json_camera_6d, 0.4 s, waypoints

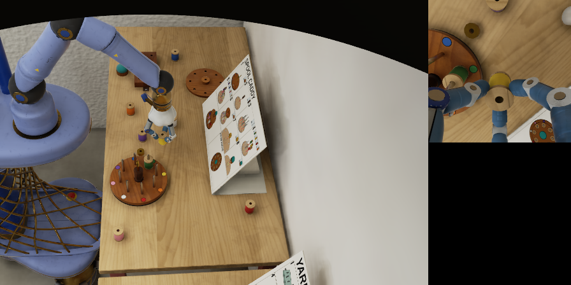R -175 -26 1790, -6 62 78, 97 -16 20, 26, tips 0 -22 146, 19 10 146, -18 10 146. Base. Camera 1512, 7 -62 -78
{"arm": {"position": [-0.175, -0.026, 1.790], "rotation": [-0.249, -0.766, 0.593, 0.966, -0.156, 0.205], "gripper": 0.026, "thumb": [0.000, -0.022, 0.146], "index": [0.019, 0.010, 0.146], "middle": [-0.018, 0.010, 0.146]}, "base": [0.000, 0.000, 0.000]}

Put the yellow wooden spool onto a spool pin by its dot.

{"arm": {"position": [-0.181, -0.012, 1.732], "rotation": [0.049, -0.779, 0.625, 0.996, 0.081, 0.023], "gripper": 0.011, "thumb": [0.000, -0.012, 0.142], "index": [0.006, 0.004, 0.139], "middle": [-0.006, 0.003, 0.140]}, "base": [0.000, 0.000, 0.000]}
